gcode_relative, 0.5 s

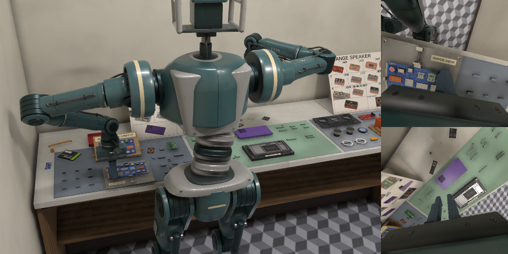R 401 -328 241, 1 1 -100, -49 -87 -1, 15. L 197 306 28, -13 0 -99, 0 100 0, 0. Base. Camera -1133 382 953, 84 -24 -48, -27 -96 1

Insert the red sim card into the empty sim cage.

T2 G91 G1 X-6.5 Y0.0 Z13.6 A0.0 B0.1 C0.0 S19.0
